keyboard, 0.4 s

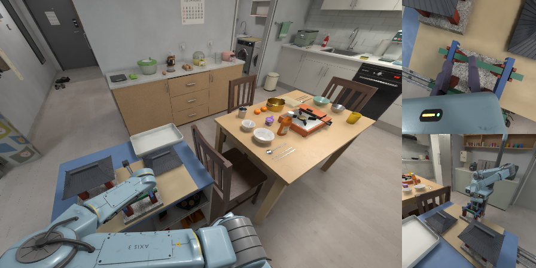R -342 646 400, -62 68 39, 53 0 85, 32. Base. Camera 810, 0 65 76, 100 0 0

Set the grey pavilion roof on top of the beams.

> d16 r2 w59 q17
